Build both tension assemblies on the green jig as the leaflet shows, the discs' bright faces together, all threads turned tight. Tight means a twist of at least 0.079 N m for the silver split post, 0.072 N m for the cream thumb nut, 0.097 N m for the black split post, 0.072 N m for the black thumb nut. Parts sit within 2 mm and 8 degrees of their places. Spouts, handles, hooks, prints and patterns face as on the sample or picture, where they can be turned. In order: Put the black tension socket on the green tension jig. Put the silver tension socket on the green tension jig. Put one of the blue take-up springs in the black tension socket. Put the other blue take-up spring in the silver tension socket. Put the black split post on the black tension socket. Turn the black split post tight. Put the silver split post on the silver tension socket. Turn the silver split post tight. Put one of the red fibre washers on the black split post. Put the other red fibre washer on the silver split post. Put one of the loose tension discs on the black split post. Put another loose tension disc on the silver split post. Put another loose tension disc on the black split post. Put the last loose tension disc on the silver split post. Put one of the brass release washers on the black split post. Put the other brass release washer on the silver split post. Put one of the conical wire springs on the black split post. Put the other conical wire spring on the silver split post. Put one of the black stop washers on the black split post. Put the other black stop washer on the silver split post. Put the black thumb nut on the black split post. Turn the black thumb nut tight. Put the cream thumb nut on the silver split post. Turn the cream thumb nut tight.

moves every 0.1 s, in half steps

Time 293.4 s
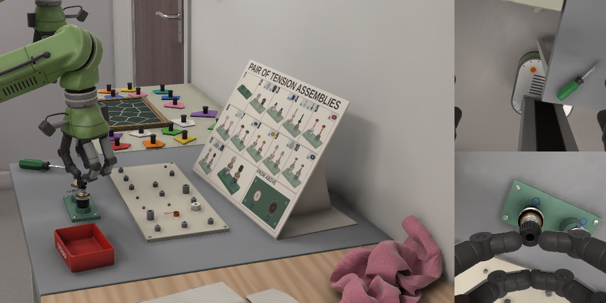C519 R439627580505600505429500571011t519487631i518514630m482506630r482494630e364581553 L402595669499600500549500413126t518574647i518426647m482426647r482574647e333558647

R499506502
R498502499
hold
hold
hold
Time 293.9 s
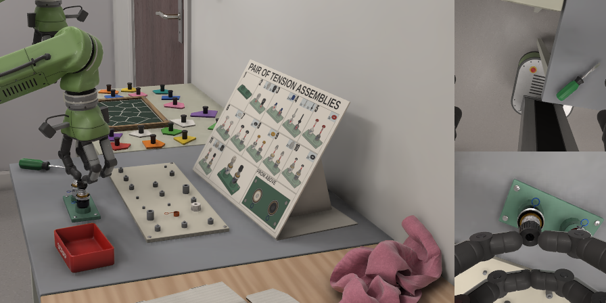C519 R439628580505600505429500571011t519487631i518514631m482506630r482494630e364581553 L402595669499600500549500413126t518574647i518426647m482426647r482574647e333558647

R498498499500512500500t500507496i500489494m500490494r500510494
R499498497500530500500t500508496
R501500494500556500500m500489494
R504500490500580500500
R503500488500598500500i500488493
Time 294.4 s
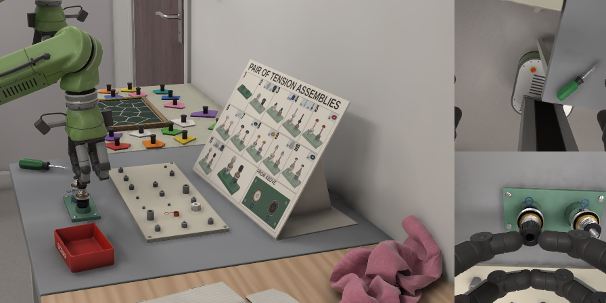C519 R440628578507600502468500595011t519487631i518514631m482506630r482494630e364582553 L402595668499600500549500413126t518574647i518426647m482426647r482574647e333558647

R502500485500606500500r500511494
R499500483500610500500
R494500482500612500500
R492500486500612500500
R489500487500612500500
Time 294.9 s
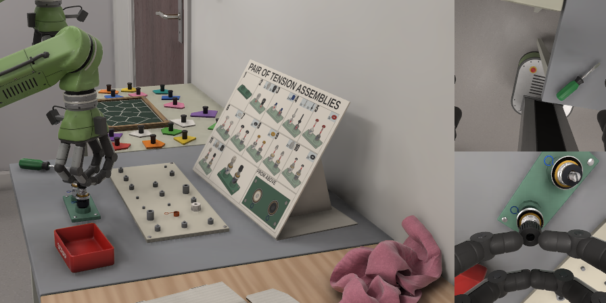C519 R439628574505600496562500578011t519487631i518514631m482506631r482494631e365583553 L402595668500600500549500413126t518574647i518426647m482426647r482574647e333558647

R487500487500612500500
R485500491500612500500
R484500495500610500500
R483500497500610500500
R484500500500604500500
